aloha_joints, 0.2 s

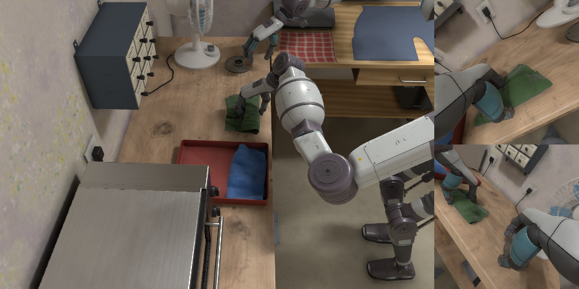R joints 71 79 -55 114 68 -37 14, 687 -381 905, 16 7 -99, 89 42 17, 54, tips 21 21 153, 30 95 154, 6 96 154. L joints 87 18 -76 104 27 -92 77, 702 -116 841, -1 1 -100, -100 -2 1, 39, tips 22 -29 153, 30 -88 154, 6 -89 154. Torso joints 436. Base. Camera 700 984 1855, 9 -67 -74, -100 -9 -4
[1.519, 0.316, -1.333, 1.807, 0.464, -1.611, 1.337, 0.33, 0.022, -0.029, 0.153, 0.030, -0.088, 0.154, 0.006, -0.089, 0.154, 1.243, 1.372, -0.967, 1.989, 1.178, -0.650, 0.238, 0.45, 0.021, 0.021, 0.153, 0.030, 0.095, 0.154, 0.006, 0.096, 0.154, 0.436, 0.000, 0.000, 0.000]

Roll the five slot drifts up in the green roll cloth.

[1.519, 0.317, -1.334, 1.805, 0.463, -1.605, 1.334, 0.20, 0.023, -0.041, 0.151, 0.030, -0.080, 0.153, 0.006, -0.084, 0.153, 1.243, 1.372, -0.967, 1.988, 1.179, -0.650, 0.238, 0.46, 0.021, 0.021, 0.153, 0.030, 0.095, 0.154, 0.006, 0.096, 0.154, 0.436, 0.000, 0.000, 0.000]
